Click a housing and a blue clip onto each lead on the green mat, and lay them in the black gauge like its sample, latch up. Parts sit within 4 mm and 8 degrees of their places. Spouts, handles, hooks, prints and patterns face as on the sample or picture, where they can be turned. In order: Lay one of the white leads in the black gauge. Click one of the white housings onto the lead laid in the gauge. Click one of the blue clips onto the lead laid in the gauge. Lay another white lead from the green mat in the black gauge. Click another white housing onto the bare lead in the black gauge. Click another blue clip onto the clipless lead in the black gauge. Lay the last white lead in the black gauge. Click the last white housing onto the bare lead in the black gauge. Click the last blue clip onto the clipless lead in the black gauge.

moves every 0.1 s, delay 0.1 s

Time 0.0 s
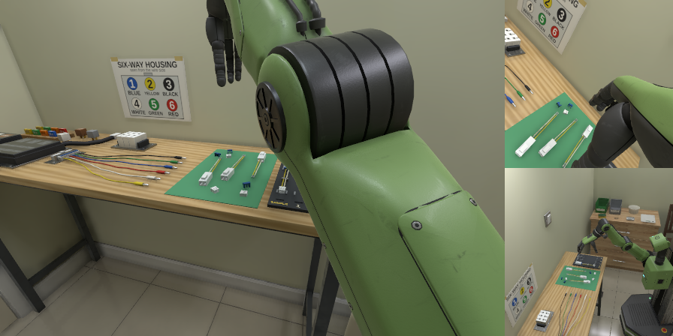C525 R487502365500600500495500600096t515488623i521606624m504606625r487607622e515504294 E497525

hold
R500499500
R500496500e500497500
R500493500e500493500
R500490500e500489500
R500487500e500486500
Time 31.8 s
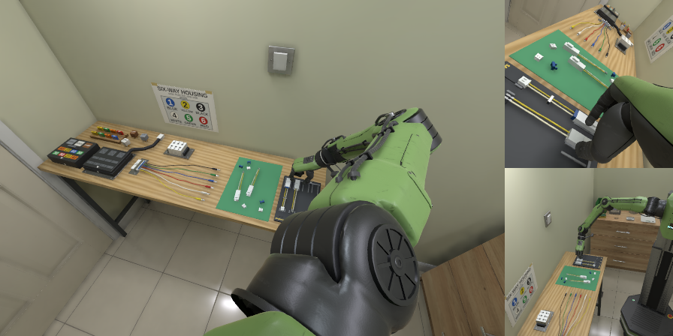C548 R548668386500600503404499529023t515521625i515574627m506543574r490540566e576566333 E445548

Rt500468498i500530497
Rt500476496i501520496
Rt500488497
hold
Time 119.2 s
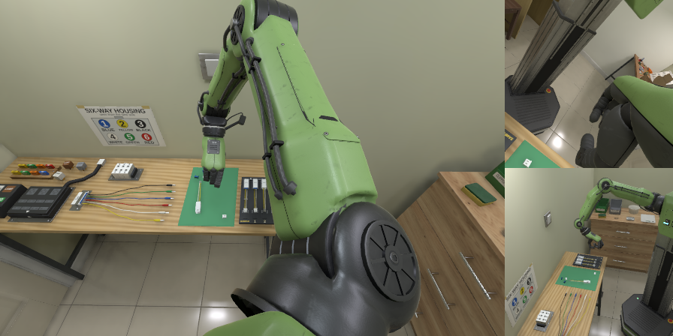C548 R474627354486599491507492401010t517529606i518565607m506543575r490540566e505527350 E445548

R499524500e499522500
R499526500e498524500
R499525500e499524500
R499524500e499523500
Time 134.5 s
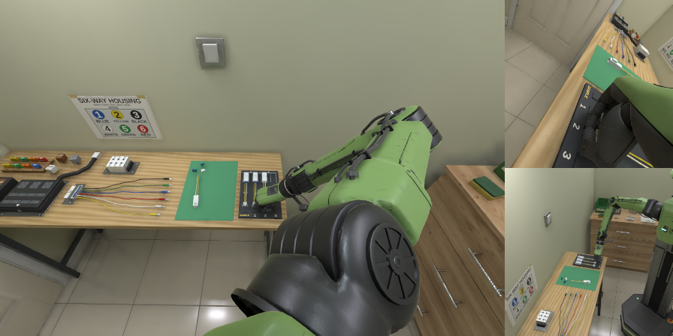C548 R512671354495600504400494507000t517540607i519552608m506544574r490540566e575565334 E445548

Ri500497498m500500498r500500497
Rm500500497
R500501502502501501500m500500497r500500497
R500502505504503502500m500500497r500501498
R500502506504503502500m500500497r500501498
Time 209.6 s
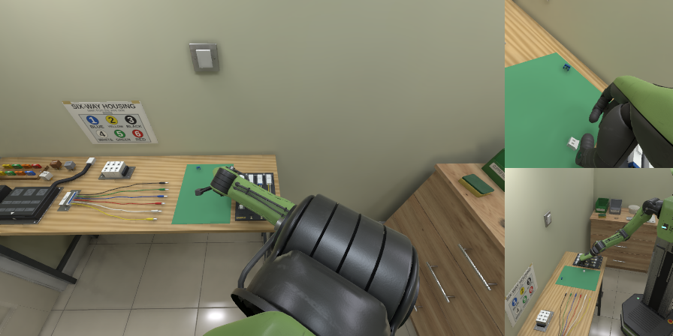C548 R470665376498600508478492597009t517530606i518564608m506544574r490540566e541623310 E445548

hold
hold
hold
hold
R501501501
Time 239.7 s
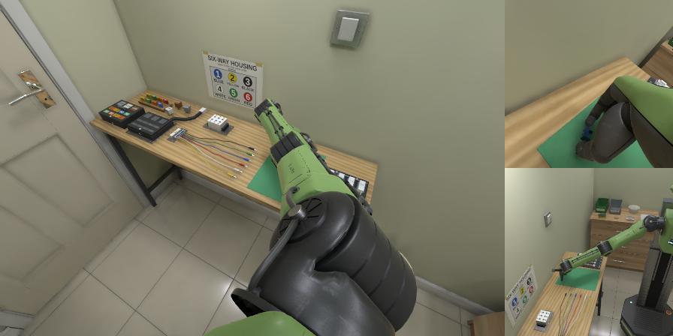C548 R540652422502599514599500489011t515528624i515566625m507544574r490541566e525590346 E445548

Rt500505500i500496500
Rt500504500i501496500
Rt500504500i501495500
Rt500502499i500498499
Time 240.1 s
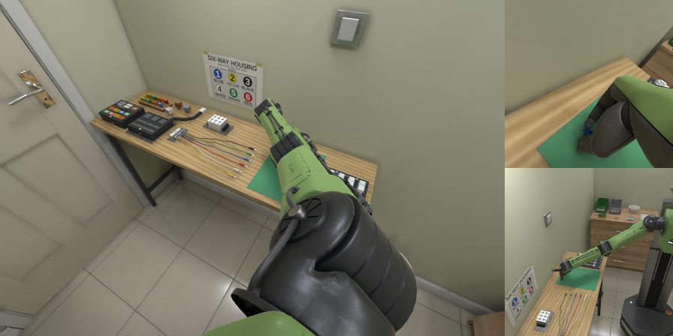C548 R540652422502599514599500489004t515533625i516562626m507544574r490541566e525590346 E445548

Rt501506498i501494498m500500498r500500498
Rt501511496i501490496m500500497r500500497
Rm500500497
Rt501511497i502490497m500500497r500500497
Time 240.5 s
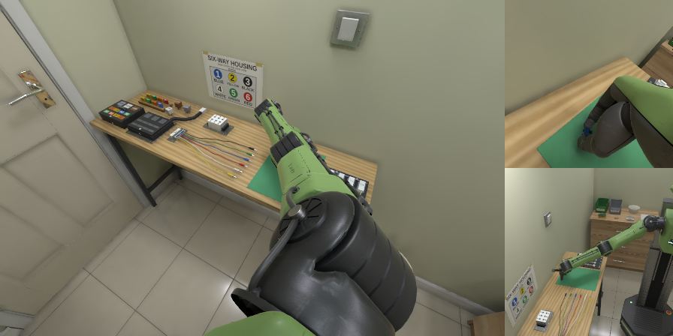C548 R540652422502599514599500489002t515535624i516561625m507544572r490541564e525590346 E445548

Rm500500497r500500497
Rm500500497
Rt501510497i501489497m500500497r500501497
hold
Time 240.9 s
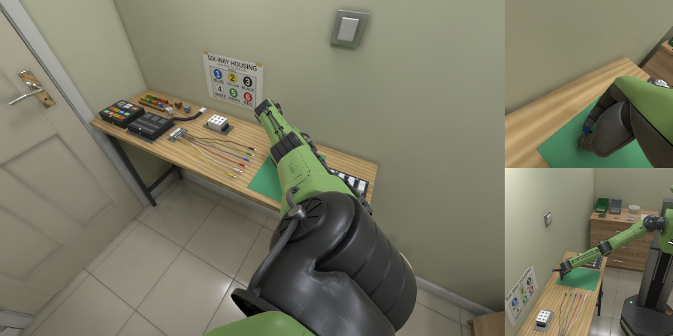C548 R540652422502599514599500489002t515535624i516561625m507544568r490541561e525590346 E445548

R500497500m500500497r500501497
R500491500e500491500
R500482499m500500497r500501497e500482500
R500477499e500477500
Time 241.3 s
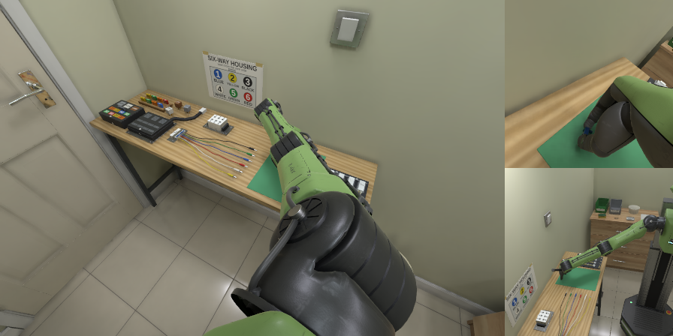C548 R540651422502599514599500489002t515535624i516561625m507544565r490542558e525588345 E445548

R500477499e500478500
R500482499m500501499e500481500
R500490499e500489500
Re500497500
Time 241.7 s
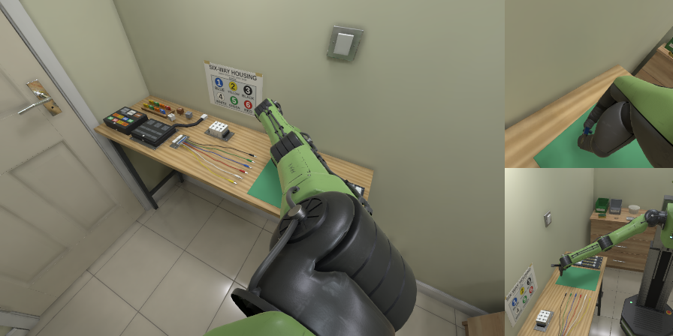C548 R540652422502599514599500489003t515535624i516561625m507545563r490543556e525589346 E445548

hold
hold
hold
R499499502500497499500
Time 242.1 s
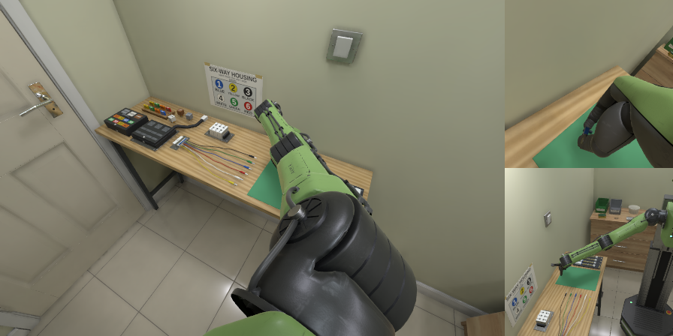C548 R540652422502599514599500489003t515535624i516561625m507545563r490543556e525590345 E445548

R498499504501493498500
R496501505502489497500
R494502505502485496500
R493502505502483495500
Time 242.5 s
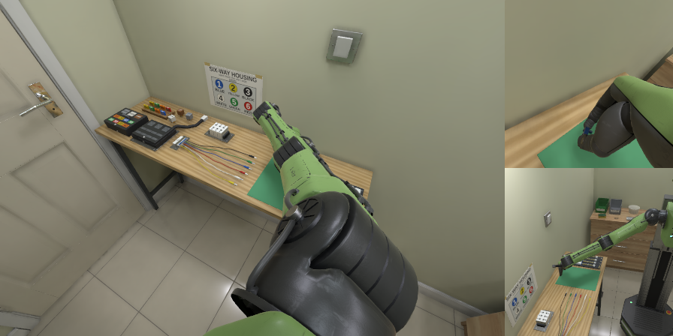C548 R538652424504599516600496504003t515535624i516561625m507545563r490543556e529594343 E445548

R495502505503482495500
R496502505504482494500
R496502504504482494500
R497502503503482494500
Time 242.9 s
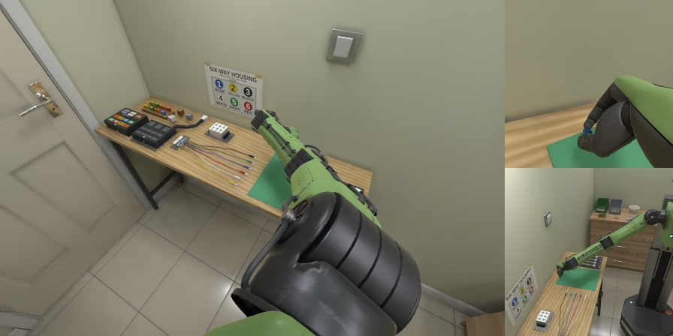C548 R537653426507597523594487530003t515535624i516561625m507545563r490543556e537599338 E445548

R497502503503482495500
R497502503503482495500
R498501502504482495500
R498501502504482495500
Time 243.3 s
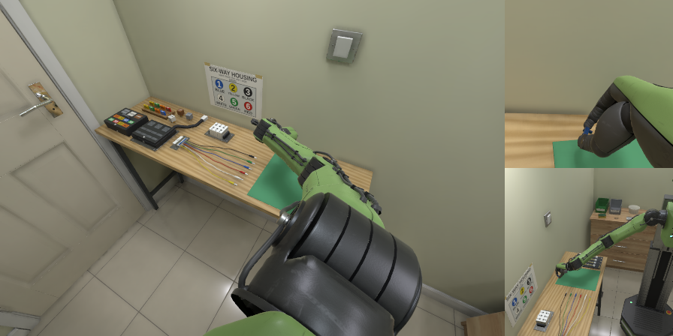C548 R536654427508595529582477553003t515535624i516561625m507545563r490543556e546600334 E445548

R498501502503481495500
R498500502503481495500
R498500501503481495500
R498500501503482496500
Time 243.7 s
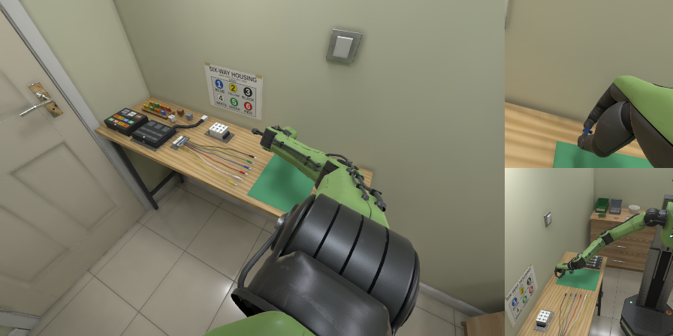C548 R535654428506593535562469572003t515535624i516561625m507545563r490543556e555598332 E445548

R497499501503482496500
R497499501502481496500
R496500500502481496500
R497500499501481496500
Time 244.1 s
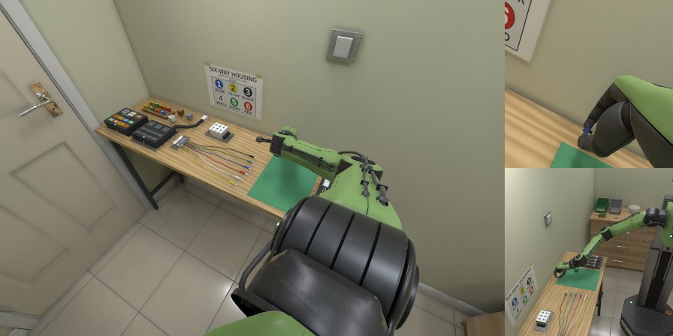C548 R534654429501592539538464585003t515535624i516561625m507545563r490543556e563593330 E445548

R496499498501481497500
R496499496500481497500
R495500495499481497500
R495500494499481497500
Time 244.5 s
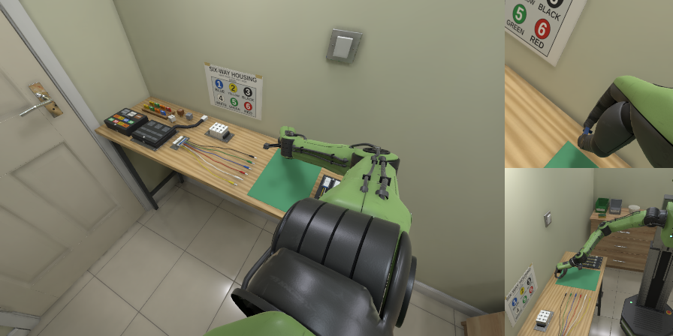C548 R532653427495592538511462592003t515535624i516561625m507545563r490543556e569586331 E445548

R495500493498481497500
R495500492497481497500
R496501491497482497500
R496501490496482497500
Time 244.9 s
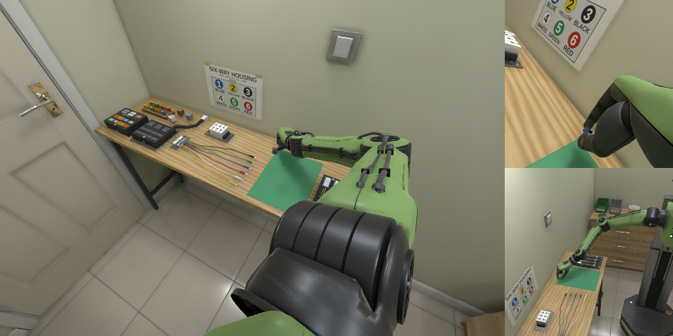C548 R529654424489594533483466593003t515535624i516561625m507545563r490543556e572579332 E445548

R496501489496482498500
R496501488495482498500
R497501486495482497500
R498501484495482497500
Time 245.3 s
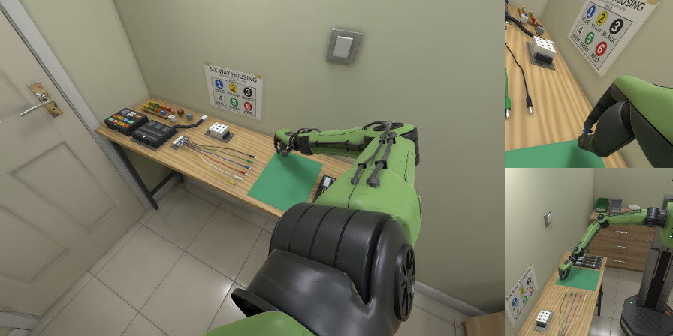C548 R528654418485596523458473586003t515535624i516561625m507545563r490543556e573572334 E445548

R498501483494482497500
R499501482494482497500
R499501481494482497500
R500501480494483498500
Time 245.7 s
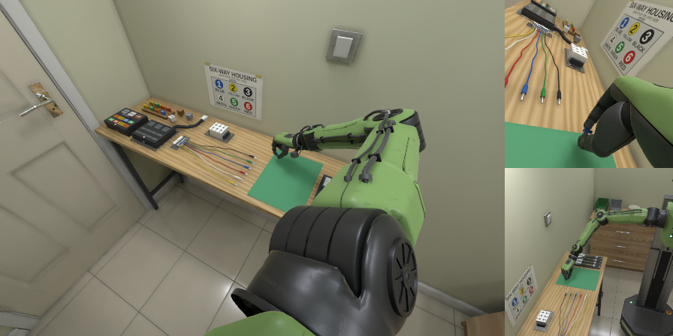C548 R527655410485598511435482574003t515535624i516561625m507545563r490543556e572566336 E445548

R501501480494483498500
R502501478494483498500
R503500477494483498500
R503500475494482498500
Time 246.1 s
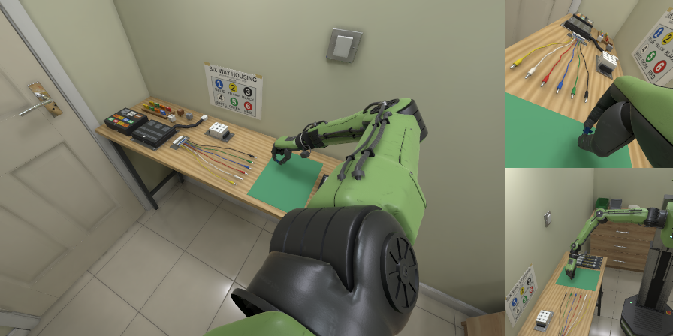C548 R528656401486599499418489557003t515535624i516561625m507545563r490543556e570562338 E445548

R504500474494482498500
R505501474493483499500
R506500474493483500500
R506500472494483500500
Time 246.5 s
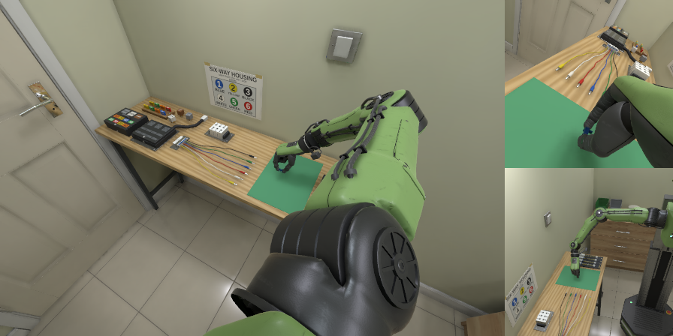C548 R530656389490599487406495534003t515535624i516561625m507545563r490543556e569560340 E445548

R506500471495483501500
R506500473495484501500
R506500476495486502500
R505500481496489502500
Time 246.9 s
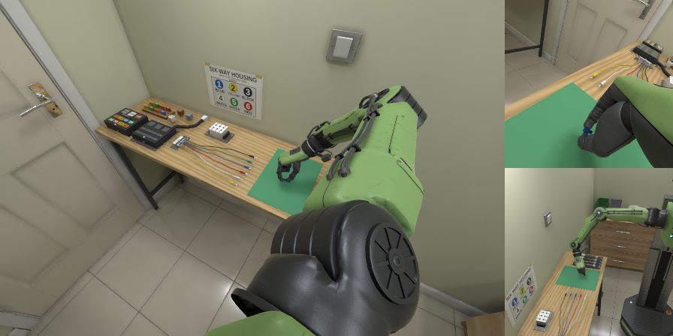C548 R533656378492597478401495512003t515535624i516561625m507545563r490543556e568558341 E445548

R504500486498492501500
R502499492499496500500
hold
hold
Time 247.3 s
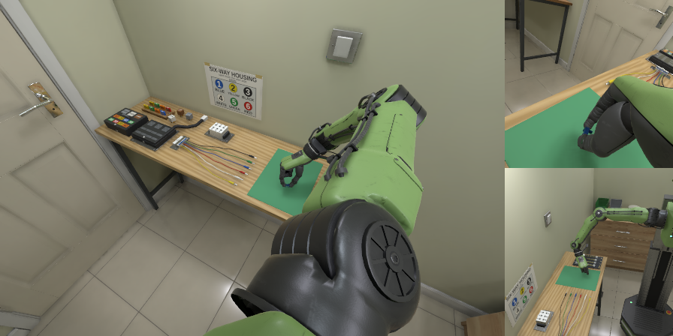C548 R534656374493597476400494505003t515535624i516561625m507545563r490543556e568558341 E445548

hold
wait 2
B500500496
B500500485
B500500468
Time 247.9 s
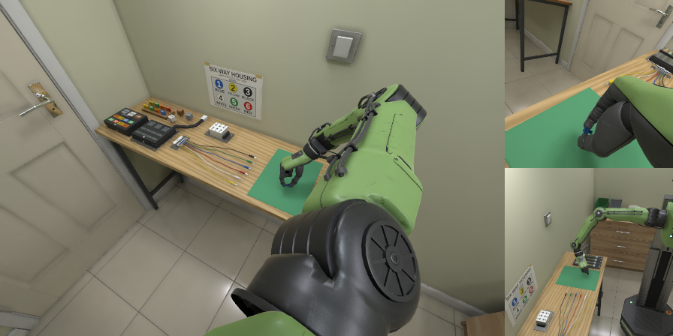C548 R534656374493597476400494505003t515535624i516561625m507545563r490543556e569558340 E445548

R502500500 B500500451
B500500439
R502500499 B500500432
R501500499 B500500430
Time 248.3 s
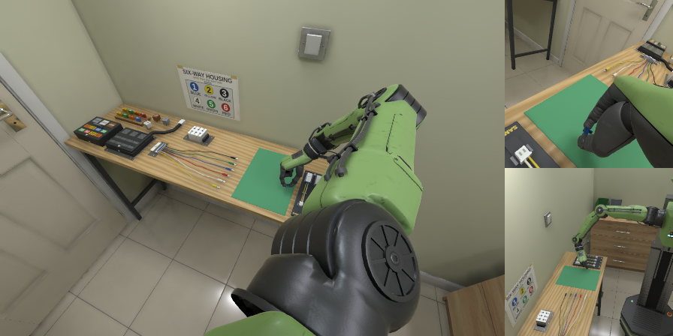C548 R534656374493597476400494505003t515535624i516561625m507545563r490543556e571558339 E445548

B500500432
B500500439
B500500450
B500500463
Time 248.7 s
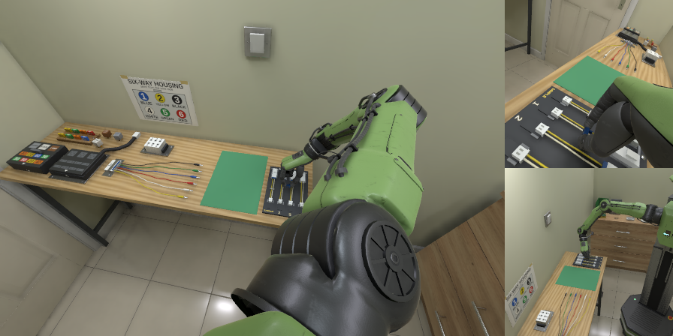C548 R535656374493597476400494505003t515535624i516561625m507545563r490543556e568558341 E445548

R498499500 B500500479
hold
R497500500
R498500500
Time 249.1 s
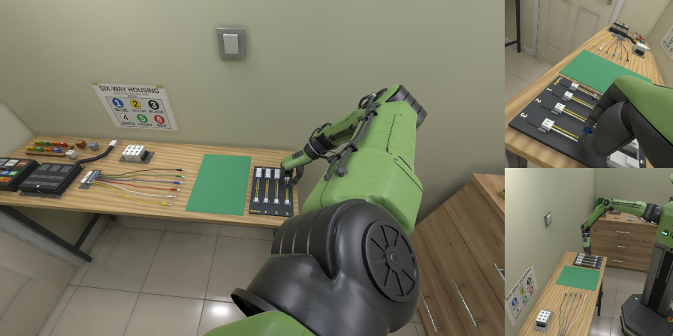C548 R534656374493597476400494505003t515535624i516561625m507545563r490543556e568558341 E445548

hold
hold
R501501499
R502501499500501500500
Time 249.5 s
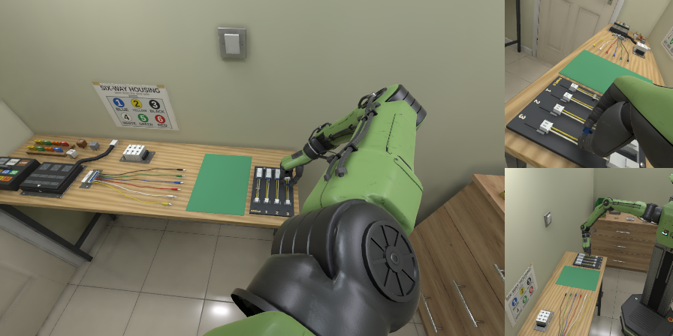C548 R534656374493597476400494505003t515535624i516561625m507545563r490543556e568558341 E445548

R502501499
hold
hold
hold
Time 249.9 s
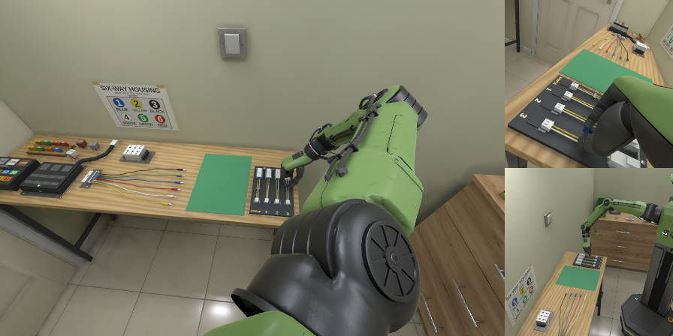C548 R535656374493597476400494506003t515535624i516561625m507545563r490543556e568559340 E445548

R500502500
R500507500e500508500
R500513500e500513500
R500514500e500514500
R499508500e500508500
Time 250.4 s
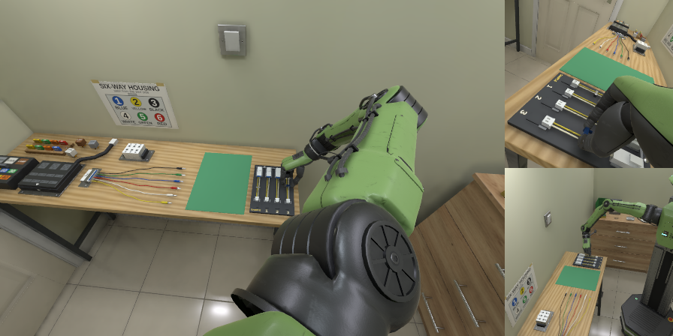C548 R535657374493597476400494506003t515535624i516561625m507545563r490543556e568559340 E445548

hold
hold
hold
R500500500
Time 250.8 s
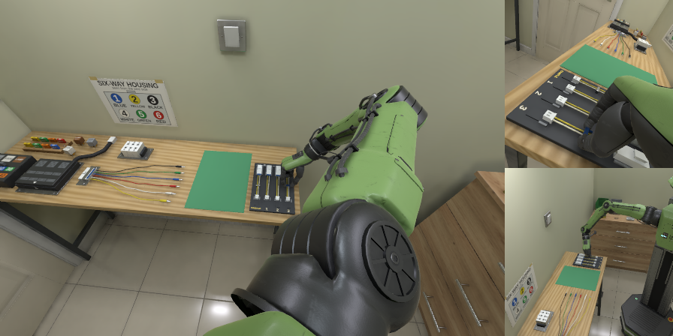C548 R535656374493597476400494506003t515535624i516561625m507545563r490543556e568559340 E445548

hold
hold
hold
R501499505502501499500
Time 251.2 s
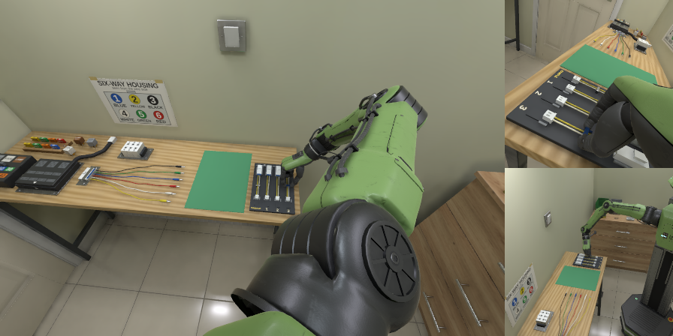C548 R535657374493597476400494506003t515535624i516561625m507545563r490543556e568559340 E445548

R501499510503501499500
R501500513504502498500
R501501514505503498500
R501501513505503498500
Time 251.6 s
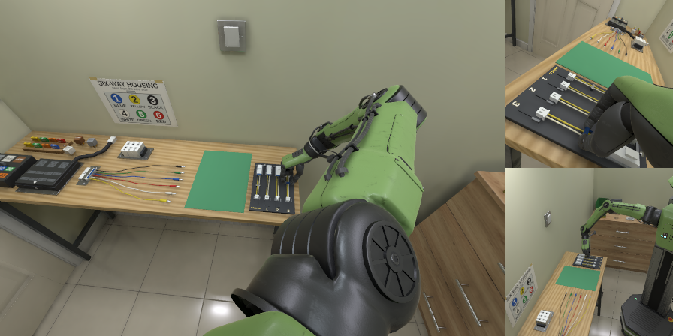C548 R535657378494598480400496508003t515535624i516561625m507545563r490543556e568558341 E445548

R501501511504502498500
R500501507503501498500t502509497i502488496
R500501505503501499500
R500501504
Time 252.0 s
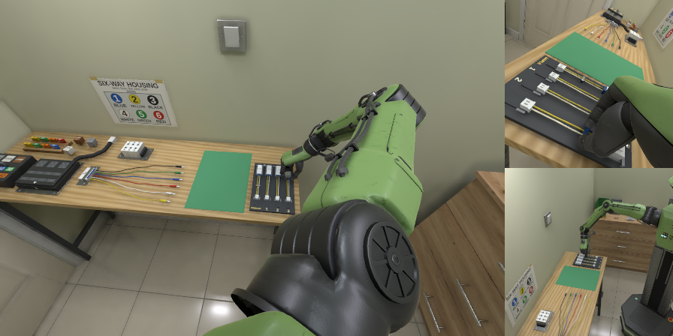C548 R536657382496599486401498511003t516535624i516560625m507545563r490543556e567558341 E445548

R500500503502501500500
R500500503
R500500503501501499500
R500500503
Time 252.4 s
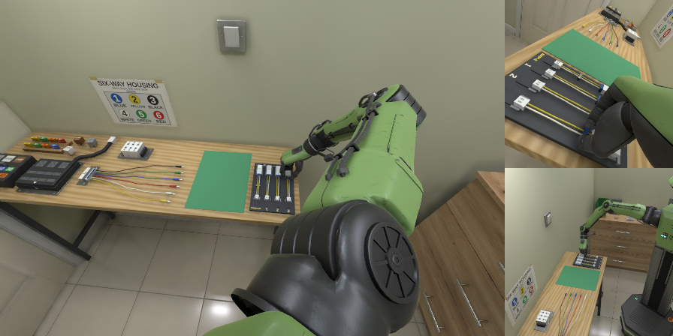C548 R536657384496599489401498512003t516534624i516560625m507545563r490543556e568558341 E445548

R500500501
hold
hold
Rt500505499i501495499
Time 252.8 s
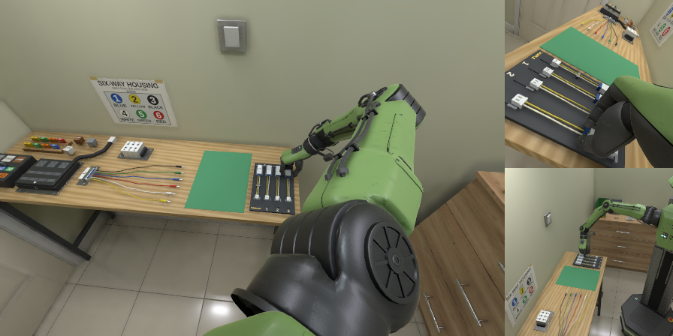C548 R536657384497599489401499513003t516534624i516560625m507545563r490543556e567558341 E445548

Rt501500500i500499500
Rt500498500i500501500
Rt500497500i500503500
hold
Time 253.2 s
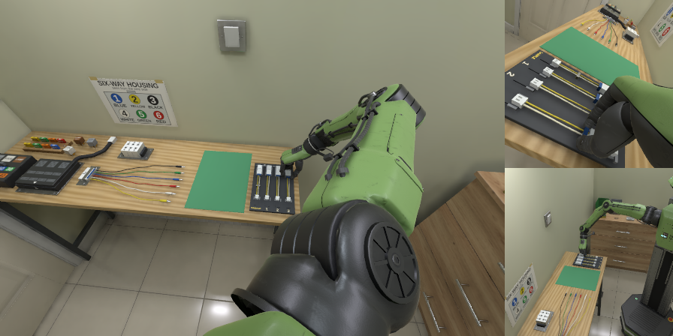C548 R536657384497599489401499513006t516532625i516561625m507545563r490543556e567558341 E445548

hold
Ri499500500m500498503r500498504
Rt499499500i499500500m500500506r500497506
Rm500497506r500498507
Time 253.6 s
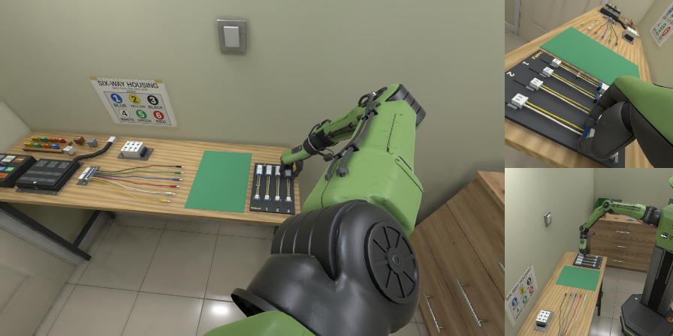C548 R536657384497599489401499513008t516531624i515564626m507544565r490541558e567558341 E445548

Rm499500506r500500506
Rm499500505
hold
Rm500500502r500500501
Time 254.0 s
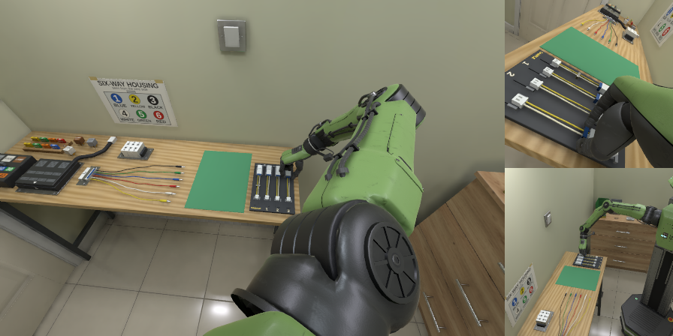C548 R536657384497599489401499513008t515530625i515564626m506543572r490540565e567558341 E445548

R499499498499499501500
R498497495497498501500m500500501
R498496494496498502500
R499498494
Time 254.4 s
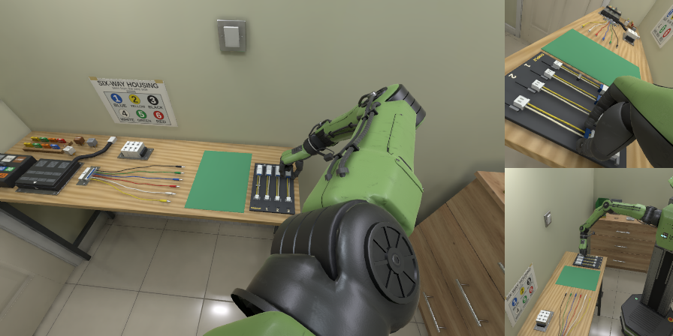C548 R535656383496599486401498511008t515530625i515564626m506543574r490540566e567558341 E445548

R499499496498499501500
hold
hold
hold
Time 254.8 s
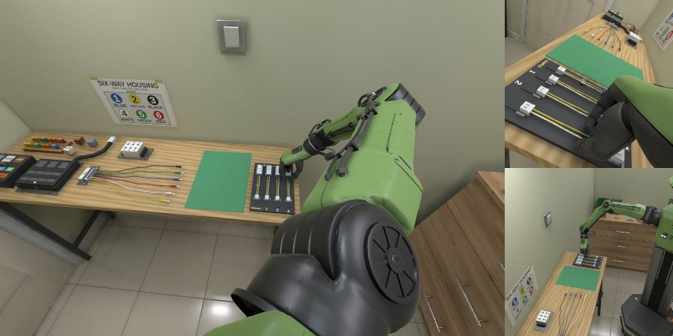C548 R535656381495599484401497510008t515530625i515564626m506543574r490540566e567558341 E445548

Rt500505500i501495500
hold
Rt500505500i501494500
Rt499505500i500494500
Rt499505500i500495500
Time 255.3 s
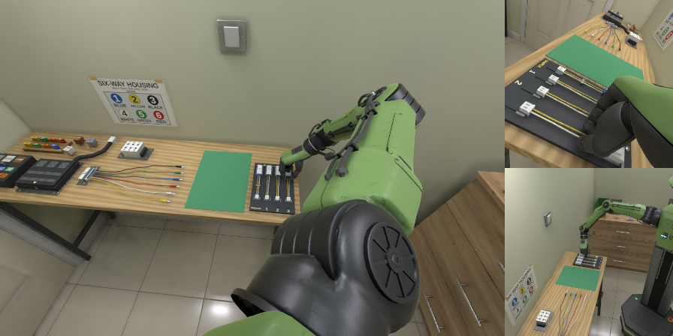C548 R535656381495599484401497510001t516535625i516558626m506543574r490540566e567558341 E445548

Rt500505500i501494500
Rt500505500
Rt500503499i500496499
Rt501510496i501489496m500500498r500500499
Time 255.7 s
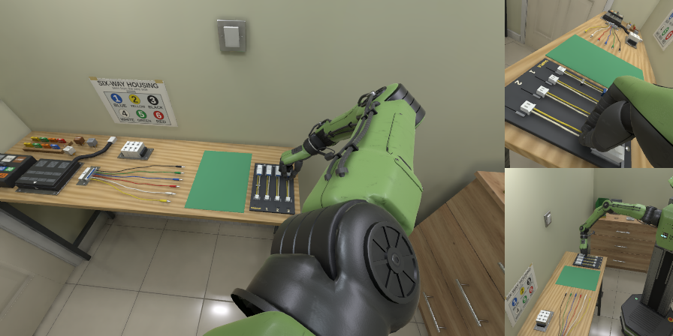C548 R535656382495599484401497510000t515540625i517553626m506543574r490540566e567558341 E445548

Rt501514495i502486495m500500497r500500497
Rt501509497i502491497m500500497
Rm500500497r500500497
Rm500500497r500500497
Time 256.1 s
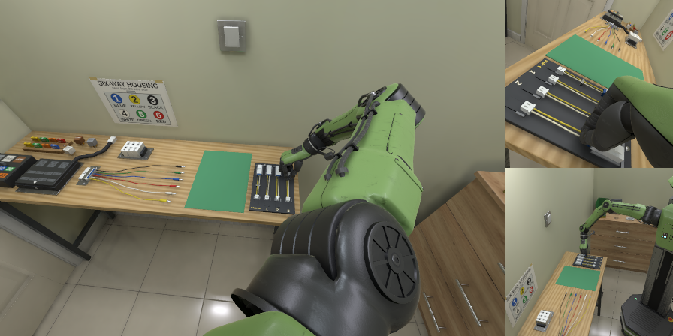C548 R535656382495599484401497510000t515541624i517551626m506543570r490540563e567558341 E445548

R500501500t502513496i502487495m500500497
R500501502501500500500t502517493i502483492m500500497r500501497
R500501503502501499500t502518493i502482492m500500497
R500501504502501499500t502521491i502479490m500500497r500501497
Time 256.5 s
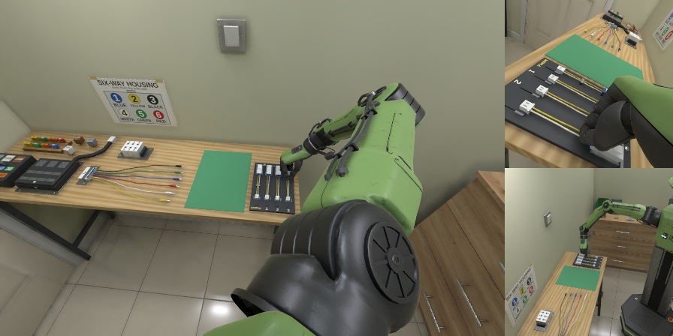C548 R535656382496599485401497510000t515542624i519550625m506544566r490541559e567558341 E445548

R500501504502501499500t503524489i503475488m500500497
R501501505502501499500t503528487i504472485m500501498r500501498
R501502505502501499500t504531484i506469482
R501502505502501499500t502528487i505473486
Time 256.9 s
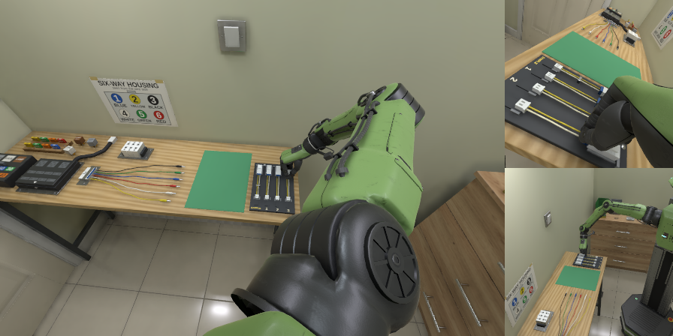C547 R535656384496599487401498512000t517542624i517550625m506544564r490542556e567558342 E445548

R501502505t503535481i507466479
Rt503537479i507464477
Rt502531484i506470483
Rt502530485
Rr500500501
R501502503500500500500t501527487i505473486m500500501
R501500500499499501500t499514494i502487494m500499505r500499504
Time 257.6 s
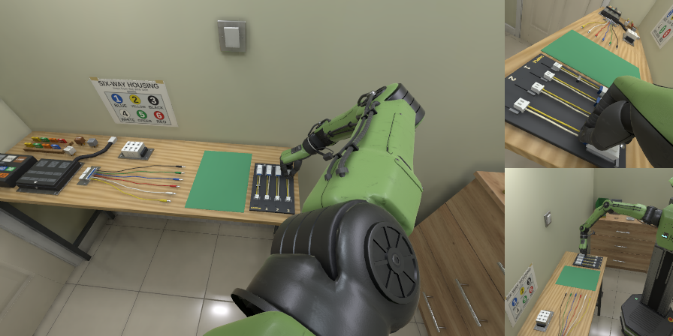C547 R535656384497599488401498512000t517542624i517550625m506544564r490542557e567558342 E445548

R501500498498499501500t498497499i499505499m500500506r501497507
R500499497497499501500t499491500i499510500m500500506r500498507
R500498496497499501500m500500506r500499505
R500497496498499501500t499493501m500499504
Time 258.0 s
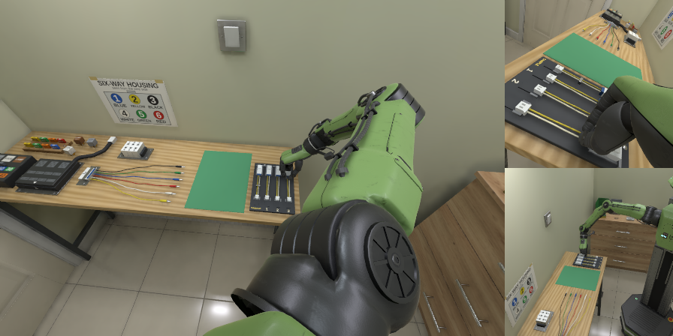C548 R535656382495599484401497511001t516535624i516558625m506544572r490540565e567558341 E445548

R500498498499499501500m500500502
R500499499m500500501
hold
hold
R499497500
